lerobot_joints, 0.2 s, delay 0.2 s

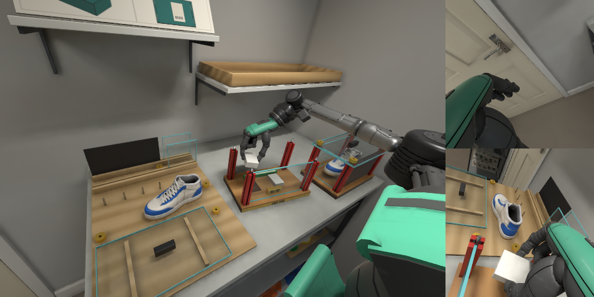R joints 107 90 -100 77 133 -81 -65, 425 -488 160, -9 20 -98, 61 78 10, 22, tips 15 21 125, 16 71 125, 6 45 62, -10 42 56, -22 42 51. L joints 90 67 -38 116 79 -106 40, 444 285 371, 0 1 -100, -100 0 0, 96, tips 15 12 123, 21 -106 124, 4 -106 125, -13 -107 122, -28 -104 102. Torso joints 238. Base. Head -42 26. Camera 128 -61 493, 61 -60 -52, -66 -75 9
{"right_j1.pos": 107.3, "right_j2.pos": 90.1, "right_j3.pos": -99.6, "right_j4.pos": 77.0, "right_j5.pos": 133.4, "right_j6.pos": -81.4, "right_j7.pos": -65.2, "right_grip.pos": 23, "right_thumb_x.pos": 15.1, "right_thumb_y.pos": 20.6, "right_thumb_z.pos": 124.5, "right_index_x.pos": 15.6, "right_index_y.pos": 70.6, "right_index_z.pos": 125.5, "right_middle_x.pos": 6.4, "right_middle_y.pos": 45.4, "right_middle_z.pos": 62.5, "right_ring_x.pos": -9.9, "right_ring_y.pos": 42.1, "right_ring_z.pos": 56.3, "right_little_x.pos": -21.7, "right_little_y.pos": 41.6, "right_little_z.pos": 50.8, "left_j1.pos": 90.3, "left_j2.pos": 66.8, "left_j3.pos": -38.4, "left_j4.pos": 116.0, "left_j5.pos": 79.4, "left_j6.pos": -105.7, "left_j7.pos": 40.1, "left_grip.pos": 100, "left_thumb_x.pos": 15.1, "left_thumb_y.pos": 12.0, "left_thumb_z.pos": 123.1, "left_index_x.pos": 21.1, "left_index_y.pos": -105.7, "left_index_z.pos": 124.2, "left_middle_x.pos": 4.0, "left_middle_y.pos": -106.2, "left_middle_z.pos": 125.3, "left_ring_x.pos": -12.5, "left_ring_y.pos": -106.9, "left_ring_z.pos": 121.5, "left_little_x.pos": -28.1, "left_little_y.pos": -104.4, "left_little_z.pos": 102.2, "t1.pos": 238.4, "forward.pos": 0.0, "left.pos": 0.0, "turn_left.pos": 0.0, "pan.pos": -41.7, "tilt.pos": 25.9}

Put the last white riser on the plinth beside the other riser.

{"right_j1.pos": 101.5, "right_j2.pos": 81.0, "right_j3.pos": -111.6, "right_j4.pos": 60.8, "right_j5.pos": 143.0, "right_j6.pos": -84.9, "right_j7.pos": -92.6, "right_grip.pos": 8, "right_thumb_x.pos": 15.9, "right_thumb_y.pos": 33.2, "right_thumb_z.pos": 122.4, "right_index_x.pos": 17.0, "right_index_y.pos": 58.2, "right_index_z.pos": 122.7, "right_middle_x.pos": 6.4, "right_middle_y.pos": 44.6, "right_middle_z.pos": 63.0, "right_ring_x.pos": -10.4, "right_ring_y.pos": 41.5, "right_ring_z.pos": 56.9, "right_little_x.pos": -21.1, "right_little_y.pos": 40.9, "right_little_z.pos": 51.4, "left_j1.pos": 90.6, "left_j2.pos": 66.7, "left_j3.pos": -38.3, "left_j4.pos": 115.9, "left_j5.pos": 79.4, "left_j6.pos": -106.0, "left_j7.pos": 40.0, "left_grip.pos": 100, "left_thumb_x.pos": 15.1, "left_thumb_y.pos": 12.0, "left_thumb_z.pos": 123.1, "left_index_x.pos": 21.1, "left_index_y.pos": -105.7, "left_index_z.pos": 124.2, "left_middle_x.pos": 4.0, "left_middle_y.pos": -106.2, "left_middle_z.pos": 125.3, "left_ring_x.pos": -12.5, "left_ring_y.pos": -106.9, "left_ring_z.pos": 121.5, "left_little_x.pos": -28.1, "left_little_y.pos": -104.4, "left_little_z.pos": 102.2, "t1.pos": 236.9, "forward.pos": -0.1, "left.pos": -0.1, "turn_left.pos": 0.0, "pan.pos": -41.7, "tilt.pos": 25.9}
